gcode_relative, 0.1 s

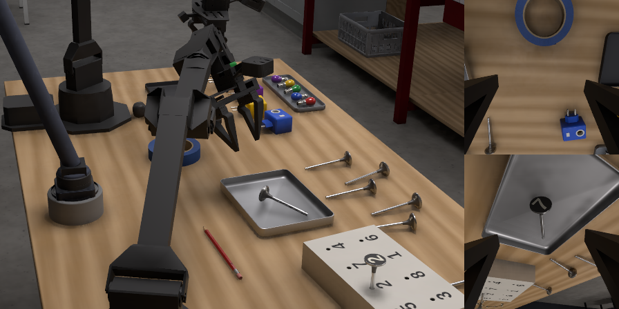R 323 -5 121, 30 -37 -88, 77 64 -1, 66. L 290 198 221, -5 4 -100, -1 100 4, 66. Camera -52 -1290 705, 24 88 -42, 97 -25 2

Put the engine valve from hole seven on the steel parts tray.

T1 G91 G1 X0.0 Y0.0 Z0.0 A0.0 B0.0 C0.0 S65.6
